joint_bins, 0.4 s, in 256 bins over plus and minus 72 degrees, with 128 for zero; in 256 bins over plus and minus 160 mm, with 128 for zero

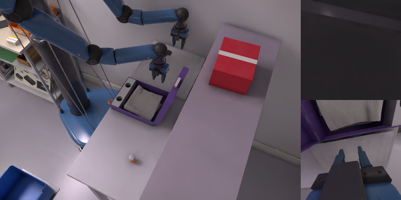R joints -32 33 62 0 -95 122, 543 75 72, 0 0 -100, -100 0 0, 44. L joints 18 21 81 0 -102 72, 542 362 72, 0 0 -100, 100 0 0, 44. Torso joints 790. Base. Camera 883 -717 1195, -24 48 -84, 90 44 -1

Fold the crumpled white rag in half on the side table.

128 130 118 128 136 128 118 128 129 120 128 135 129 120 128 128 128 128
